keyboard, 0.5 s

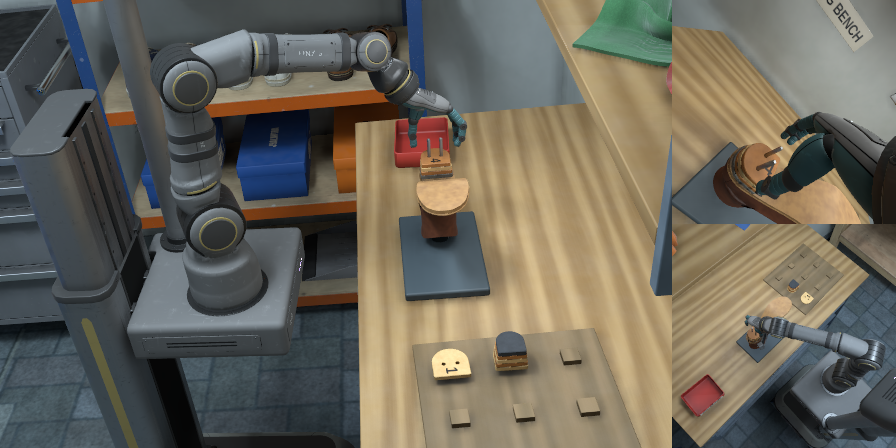R 96 784 1317, 0 100 0, 100 0 -1, 64, tips 12 2 105, 18 78 106, 3 79 105. Base. Camera 1002, -6 58 81, 99 10 0

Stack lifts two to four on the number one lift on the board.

> f40 z5
